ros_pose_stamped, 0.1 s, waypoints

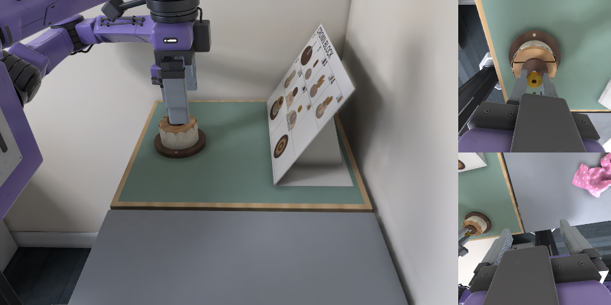R 489 16 343, 0 0 -100, 0 -100 0, 94. L 397 389 119, 0 0 -100, 98 -21 0, 29. Base. Camera 582 -494 614, -4 80 -59, 100 3 -3
right_pose: {position: {x: 0.4889, y: 0.0165, z: 0.3429}, orientation: {x: -1.000, y: 0.001, z: 0.000, w: 0.000}}
right_gripper: {position: 0.0940}
left_pose: {position: {x: 0.3967, y: 0.3891, z: 0.1186}, orientation: {x: 0.779, y: 0.627, z: 0.001, w: 0.000}}
left_gripper: {position: 0.0285}
base: {forward: 0.0000, left: 0.0000, turn_left: 0.000}

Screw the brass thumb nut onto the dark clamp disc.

right_pose: {position: {x: 0.4882, y: 0.0161, z: 0.3430}, orientation: {x: -1.000, y: 0.001, z: 0.000, w: 0.001}}
left_pose: {position: {x: 0.3961, y: 0.3886, z: 0.1117}, orientation: {x: 0.782, y: 0.624, z: 0.001, w: 0.001}}
left_gripper: {position: 0.0159}
base: {forward: -0.0004, left: -0.0001, turn_left: -0.001}
